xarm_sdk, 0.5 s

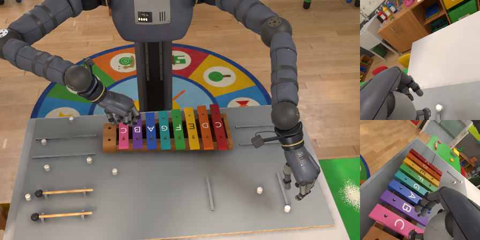R 489 -109 119, -2 1 -100, 1 100 1, 35, tips 15 22 124, 24 71 125, 6 72 125, -10 41 64, -21 39 58. L 773 363 101, 0 0 -100, -90 -45 0, 14, tips 15 -27 125, 15 -67 125, 6 -44 74, -10 -40 66, -22 -39 60. Camera 1476 -10 1104, -70 6 -71, 7 100 1
right.set_servo_cartesian([489.0, -109.5, 118.9, 179.6, -1.1, 179.6])
right.set_gripper_position(311)
right.move_thumb(14.9, 21.6, 124.3)
right.move_index(23.8, 71.5, 125.1)
right.move_middle(5.9, 72.1, 125.3)
right.move_ring(-10.0, 40.5, 64.0)
right.move_little(-21.5, 39.3, 58.0)
left.set_servo_cartesian([773.0, 362.7, 101.0, 180.0, 0.1, -63.6])
left.set_gripper_position(121)
left.move_thumb(15.1, -26.6, 124.8)
left.move_index(15.1, -67.0, 125.1)
left.move_middle(6.3, -43.5, 74.2)
left.move_ring(-9.7, -40.3, 65.9)
left.move_little(-21.6, -39.1, 59.8)

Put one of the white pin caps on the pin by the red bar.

right.set_servo_cartesian([475.3, -255.3, 137.1, 180.0, -0.9, 178.1])
right.set_gripper_position(312)
right.move_thumb(14.7, 21.4, 124.3)
right.move_index(23.8, 71.4, 125.2)
right.move_middle(6.0, 71.4, 125.5)
right.move_ring(-10.0, 40.6, 66.0)
right.move_little(-21.4, 39.3, 59.7)
left.set_servo_cartesian([772.3, 362.6, 66.9, 180.0, 0.1, -63.6])
left.move_thumb(14.4, -26.5, 124.4)
left.move_index(14.8, -67.5, 125.1)
left.move_middle(6.1, -43.5, 73.4)
left.move_little(-21.1, -38.4, 58.9)
